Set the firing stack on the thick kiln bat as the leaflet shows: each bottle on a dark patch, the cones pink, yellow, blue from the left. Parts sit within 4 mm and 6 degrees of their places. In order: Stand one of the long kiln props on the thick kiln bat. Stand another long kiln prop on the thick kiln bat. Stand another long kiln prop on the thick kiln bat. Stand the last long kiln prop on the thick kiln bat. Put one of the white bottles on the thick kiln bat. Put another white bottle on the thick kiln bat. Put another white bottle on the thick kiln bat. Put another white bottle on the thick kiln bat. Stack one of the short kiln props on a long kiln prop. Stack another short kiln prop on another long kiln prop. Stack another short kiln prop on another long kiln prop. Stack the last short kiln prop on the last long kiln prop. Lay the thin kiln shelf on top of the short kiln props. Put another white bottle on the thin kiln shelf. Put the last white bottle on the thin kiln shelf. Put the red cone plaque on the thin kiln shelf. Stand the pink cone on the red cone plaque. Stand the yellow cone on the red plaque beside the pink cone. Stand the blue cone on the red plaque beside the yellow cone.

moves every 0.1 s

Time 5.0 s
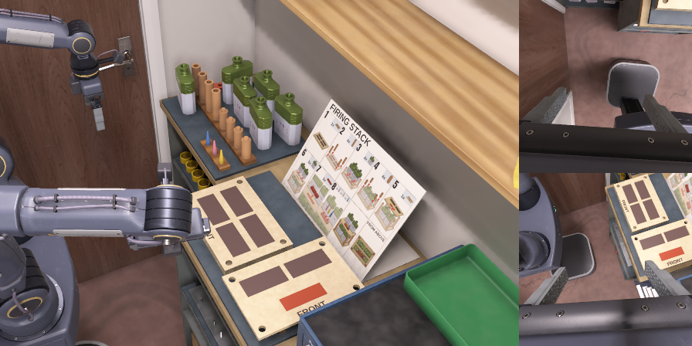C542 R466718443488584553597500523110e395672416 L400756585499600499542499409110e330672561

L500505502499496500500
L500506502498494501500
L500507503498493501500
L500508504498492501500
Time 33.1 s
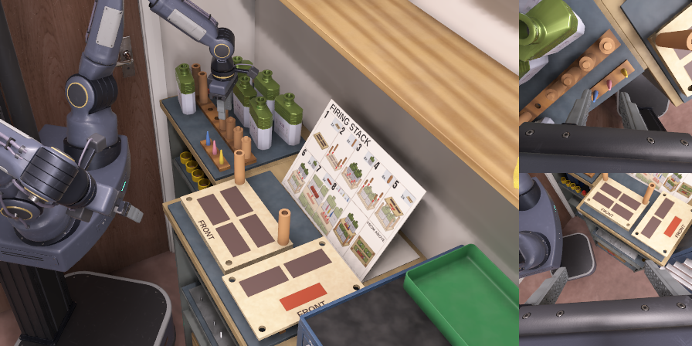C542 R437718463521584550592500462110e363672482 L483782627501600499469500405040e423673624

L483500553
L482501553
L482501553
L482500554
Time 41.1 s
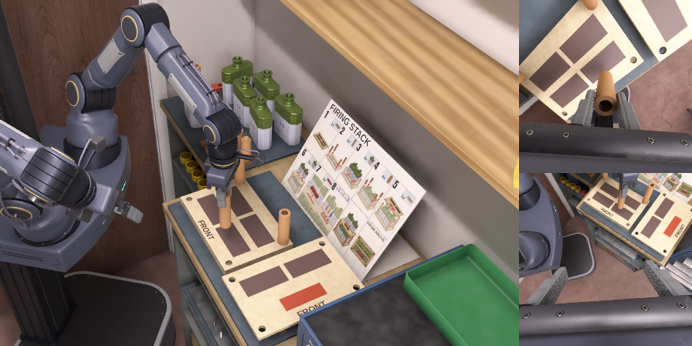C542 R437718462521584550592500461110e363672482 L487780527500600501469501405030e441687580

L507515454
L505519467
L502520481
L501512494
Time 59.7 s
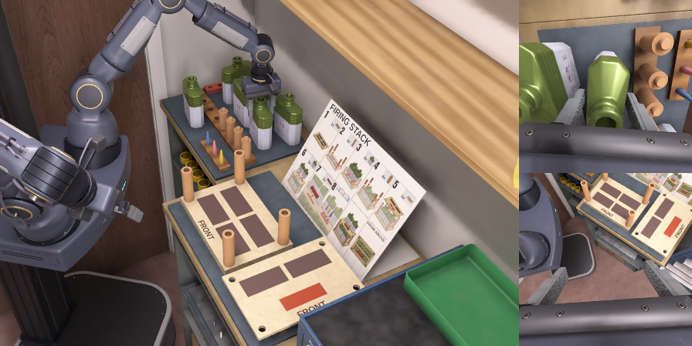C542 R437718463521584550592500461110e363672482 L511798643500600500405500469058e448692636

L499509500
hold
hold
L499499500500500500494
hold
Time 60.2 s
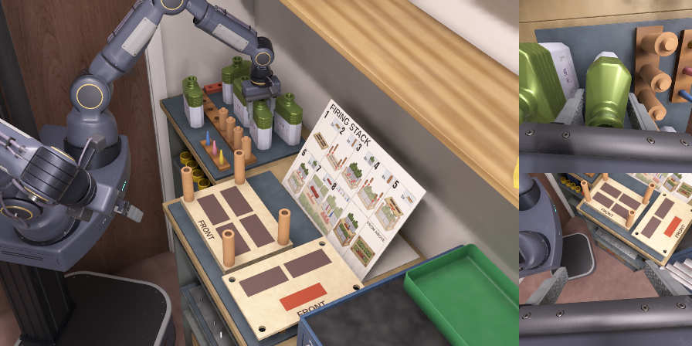C542 R437718463521584550592500461110e363672482 L511800643500600500405500469058e449693636

hold
L499499500500500500494
hold
L499499500500500500494
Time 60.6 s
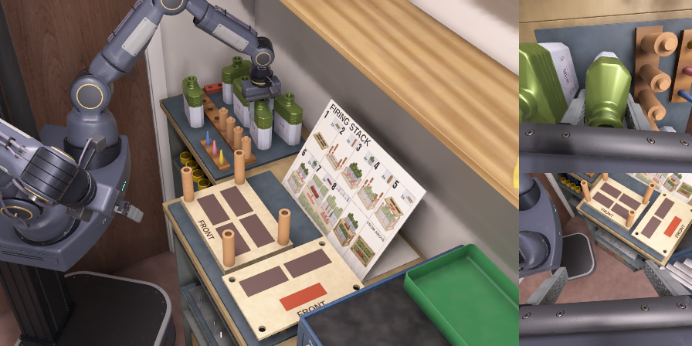C542 R437718463521584550592500461110e363672482 L511800643500600500405500469048e449693636

hold
hold
hold
L499499500500500499494
hold
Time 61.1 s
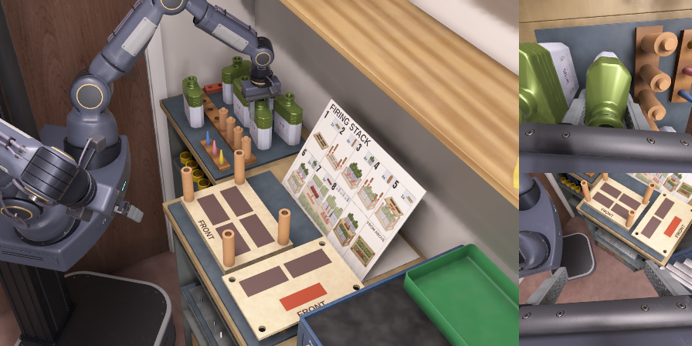C542 R437718463521584550592500462110e363672482 L511800643500600500405500469046e449693636

hold
L499488500
L499475499
L500461493
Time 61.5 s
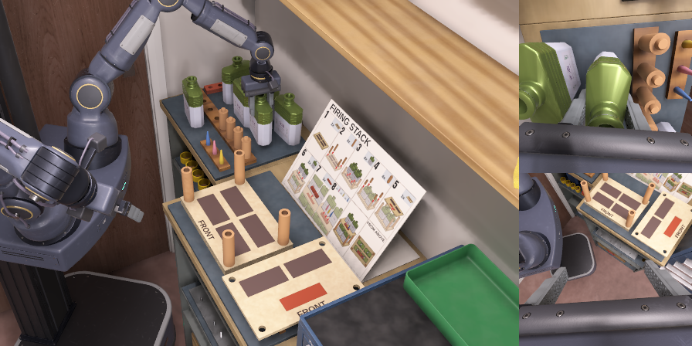C542 R437718463521584550592500462110e363672482 L511793643500600500405500469046e446691636

L499452486500499500500
L499450478
L498453471500499500500
L498460465500499500500
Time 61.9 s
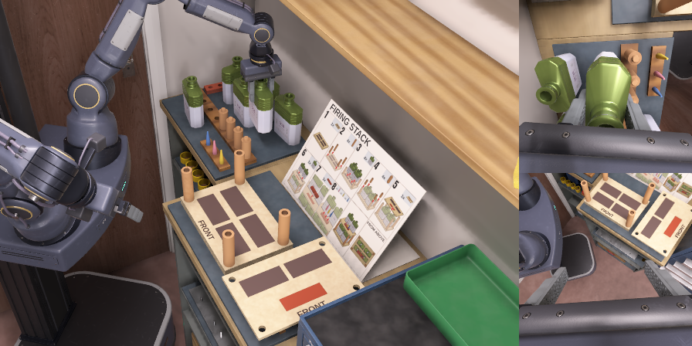C542 R437718463521584550592500461110e363672482 L511774632500600501405500468046e439684632

L498463460500498500500
L498470455499498500500
L498477451499498500500
L498481450500498500500
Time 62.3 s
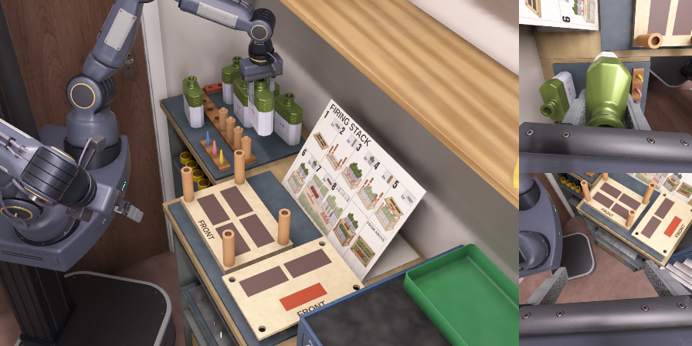C542 R437718463521584550592500461110e363672482 L510762612500600500406500465046e436680627

L498482450500498500500
L498482448499498500500
L497485449499498500500
L497489449500498500500
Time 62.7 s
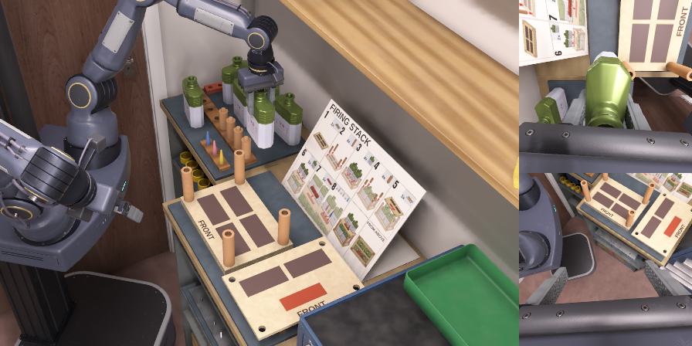C542 R437718463521584550592500461110e363672482 L510756593500600500408500462046e438680619

L498494447500497500500e509503472
L498502448
L498509450500498500500
L498519454499498500500
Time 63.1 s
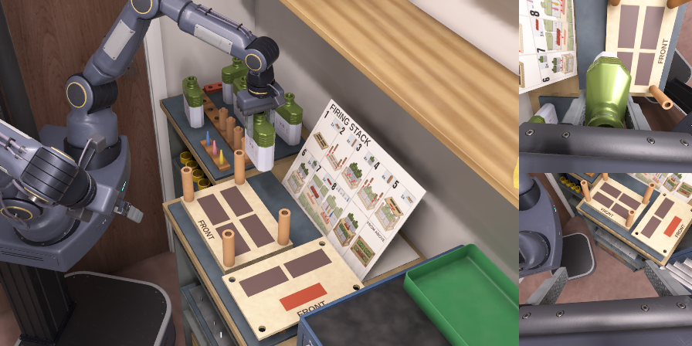C542 R437718463521584550592500461110e363672482 L509757570500600501409500459046e442682607

L498528457499498500500
L497533460
L498533461500499500500
L498534461500498500500
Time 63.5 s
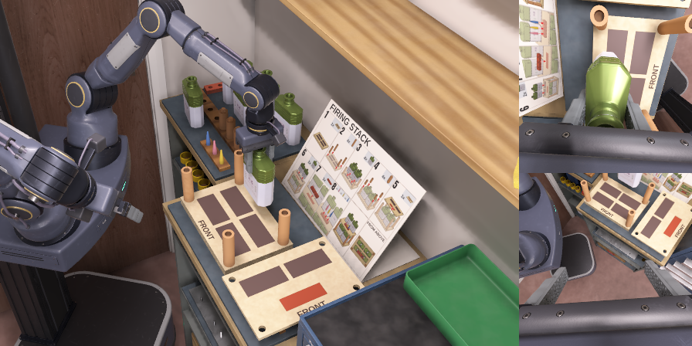C542 R437718463521584550592500461110e363672482 L509773549500600500410500456046e448688596

L498533464
L498528475499499499500
L498523485
L499512495
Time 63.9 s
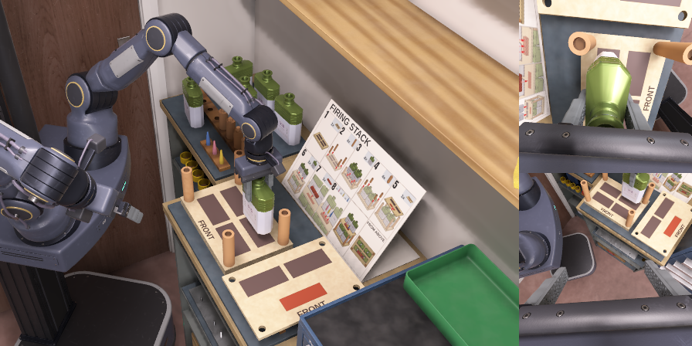C542 R437718462521584550592500461110e363672482 L508785539500600500411500455046e453695587

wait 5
L499498502
hold
L499498502
hold
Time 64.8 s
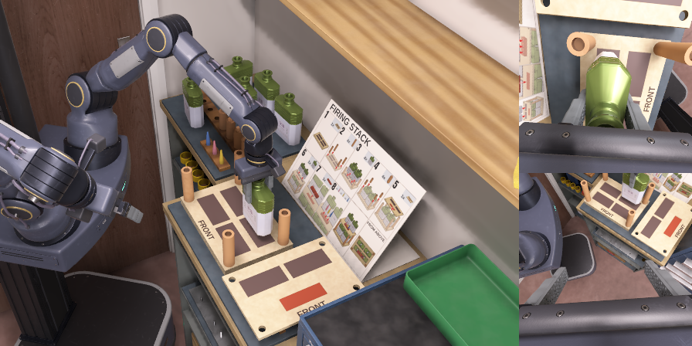C542 R437718463521584550592500461110e363672482 L508786539500600500411500455046e453695586

hold
L498509501
L497519501501499501500
L497519502
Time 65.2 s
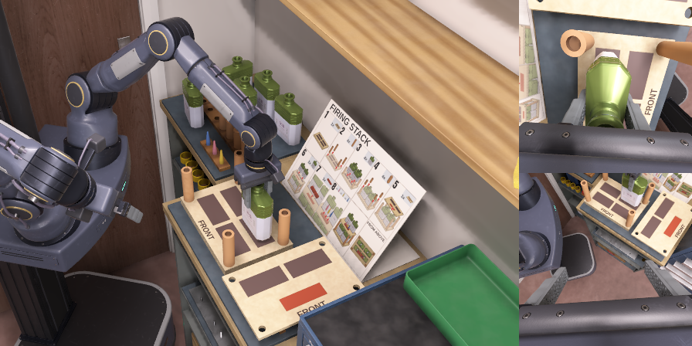C542 R437718463521584550592500461110e363672482 L507791539499600501411500454046e454697585

L499511501500500500500
hold
L498501501500500500510
L499500501500500500509
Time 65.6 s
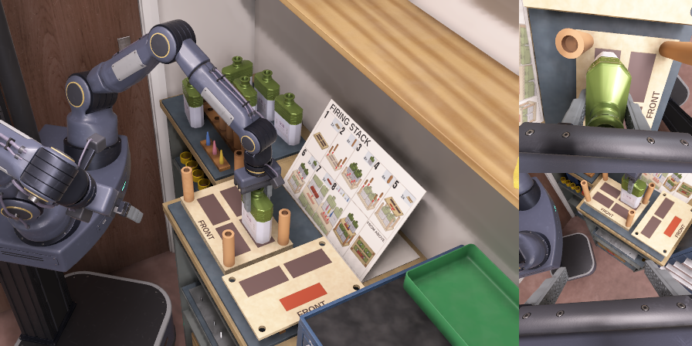C542 R437718463521584550592500461110e363672482 L507794539500600501411500454046e455698585

hold
L499500501
hold
hold
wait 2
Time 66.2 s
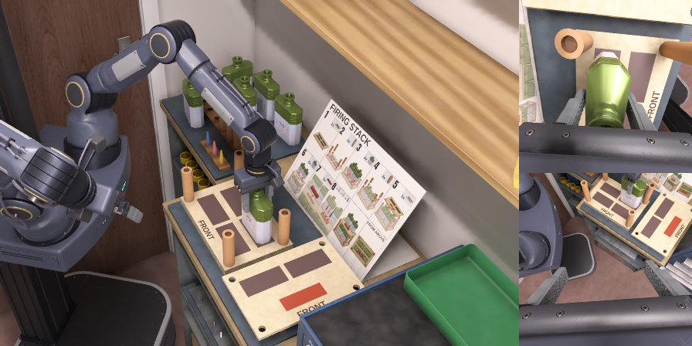C542 R437718463521584550592500461110e363672482 L507794539499600501411500454055e455698585

L499483501
L499466502
L499452503
L500449507
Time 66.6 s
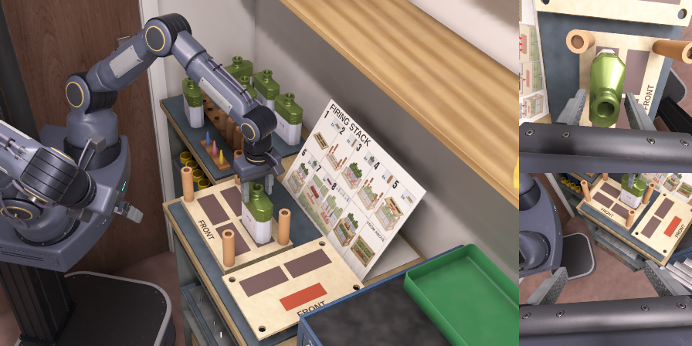C542 R437718463521584550592500462110e363672482 L507782540500600501411500454055e452694587

L504456521
L508469538500499500500
L511485551
L512496556500498500503
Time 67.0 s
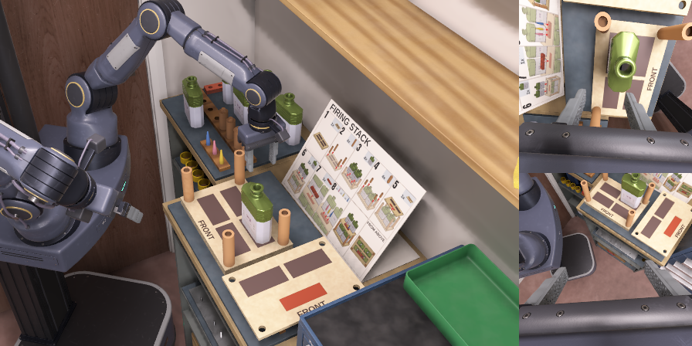C542 R437718463521584550592500462110e363672482 L511768553500600500411500454055e449688597

L512502556
L512503556500499500500
L512503557500499500500
L512503556500499500500
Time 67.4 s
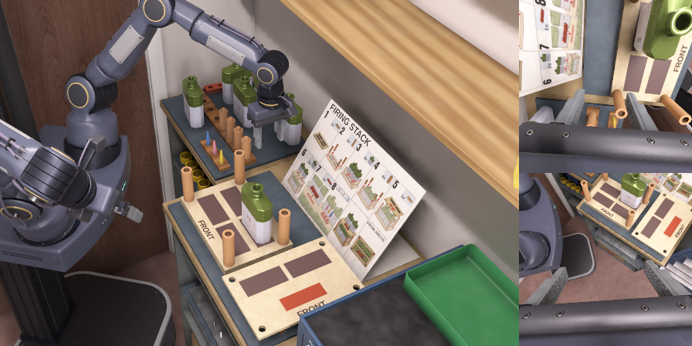C542 R437718463521584550592500461110e363672482 L516769577500600500412500452058e448687609

L512503556500498500500
L511503555
L511503555500499499500
L512503555501499499500
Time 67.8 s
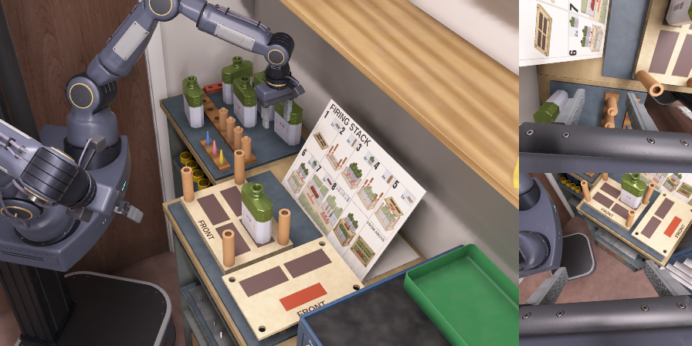C542 R437718463521584550592500461110e363672482 L521771598499600500413499450058e449688618

L512503556501498500500
L511503554500498500500
L512503556
L511503554500499499500
